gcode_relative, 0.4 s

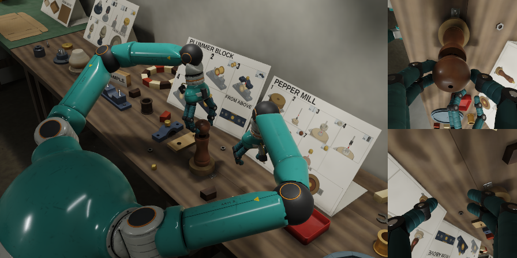R 559 -110 118, 16 32 -93, -88 47 0, 44, tips 0 -31 146, 12 30 147, -12 30 147. L 500 52 183, -2 -26 -97, 100 -1 -2, 47, tips 0 32 145, 12 -31 147, -12 -33 146. Base. Camera -212 -753 930, 52 63 -58, 76 -65 -1

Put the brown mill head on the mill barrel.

T1 G91 G1 X0.0 Y0.0 Z0.0 A0.0 B0.0 C0.0 S43.6
T2 G91 G1 X0.0 Y0.2 Z-16.3 A0.0 B0.0 C0.0 S32.3
